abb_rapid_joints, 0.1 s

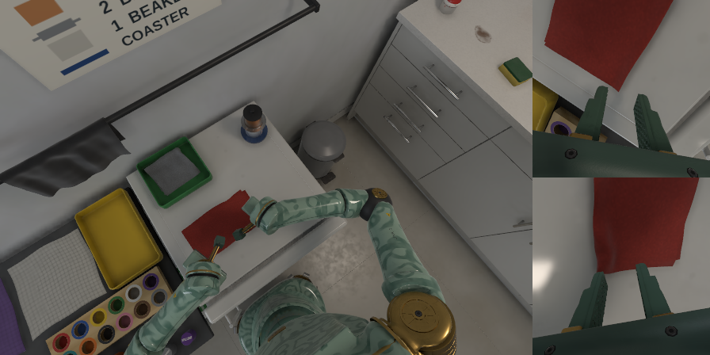R joints 54 35 -61 116 88 -121 0, 451 -144 920, 25 3 -97, 93 28 25, 33. L joints 53 20 -65 114 95 -142 55, 417 64 922, 24 3 -97, -93 -29 -24, 31. Torso joints 353. Base. Camera 307 -72 1795, 25 -18 -95, -58 -82 0
T_ROB_R: MoveAbsJ [54.1,35.1,-61.0,115.6,88.4,-121.0,0.3], vmax, fine, tool0;
T_ROB_R: g_MoveTo 33.0;
T_ROB_L: MoveAbsJ [53.3,19.6,-64.6,114.4,94.6,-141.6,55.5], vmax, fine, tool0;
T_ROB_L: g_MoveTo 30.5;
Set_torso [352.8];
Set_base [0.0,0.0,0.0];

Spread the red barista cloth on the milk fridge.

T_ROB_R: MoveAbsJ [56.9,33.1,-60.7,108.6,94.3,-121.6,-9.8], vmax, fine, tool0;
T_ROB_L: MoveAbsJ [55.5,18.7,-64.7,110.7,99.7,-140.5,62.0], vmax, fine, tool0;
T_ROB_L: g_MoveTo 34.5;
Set_base [0.0,0.1,0.0];
